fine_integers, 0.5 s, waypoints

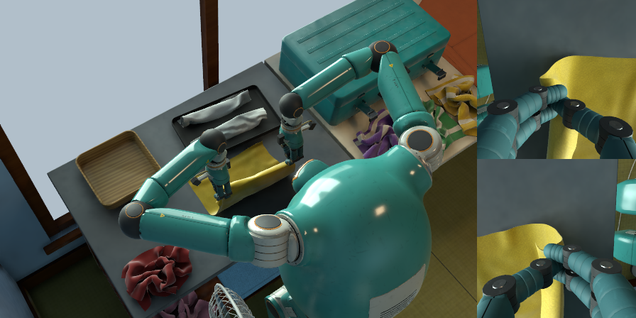R 318 -57 902, -17 1 -99, -99 2 17, 0, tips 0 0 143, 12 -4 144, -12 -2 146. L 328 194 902, -16 1 -99, 99 -1 -16, 0, tips 0 3 144, 12 2 144, -12 -5 147. Base. Camera -393 620 2466, 43 -29 -85, -53 -85 2
31844,-5699,90165,21203,-21562,-1892,0,0,-41,14344,1152,-390,14421,-1151,-163,14560,32824,19446,90233,-21419,-21201,1614,0,0,320,14446,1152,189,14373,-1151,-548,14716,0,0,0

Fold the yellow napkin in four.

34234,-5537,90509,21329,-21546,-1578,0,0,2037,12965,1152,-1851,13522,-1152,-1995,13491,35289,19613,90538,-21738,-21324,1341,0,0,-2033,12983,1152,1597,13551,-1152,1782,13446,-7,-4,0
